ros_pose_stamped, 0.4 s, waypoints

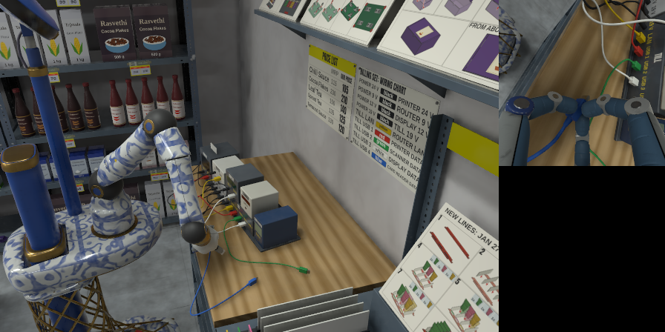R 351 -196 903, 39 55 -74, 92 -19 34, 8, tips 0 -15 133, 7 4 131, -11 7 133. Base. Camera -1 -1253 1790, 38 80 -46, 90 -44 -2
pose: {position: {x: 0.3508, y: -0.1963, z: 0.9031}, orientation: {x: -0.684, y: -0.633, z: -0.355, w: 0.077}}
gripper: {position: 0.0080}
thumb: {thumb_x: 0.0000, thumb_y: -0.0148, thumb_z: 0.1331}
index: {index_x: 0.0074, index_y: 0.0043, index_z: 0.1306}
middle: {middle_x: -0.0106, middle_y: 0.0069, middle_z: 0.1332}
base: {forward: 0.0000, left: 0.0000, turn_left: 0.000}

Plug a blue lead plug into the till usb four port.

pose: {position: {x: 0.3521, y: -0.1708, z: 0.8762}, orientation: {x: -0.660, y: -0.659, z: -0.351, w: 0.087}}
gripper: {position: 0.0000}
thumb: {thumb_x: 0.0000, thumb_y: -0.0119, thumb_z: 0.1311}
index: {index_x: 0.0082, index_y: 0.0043, index_z: 0.1313}
middle: {middle_x: -0.0086, middle_y: 0.0029, middle_z: 0.1312}
base: {forward: 0.0000, left: -0.0001, turn_left: 0.000}
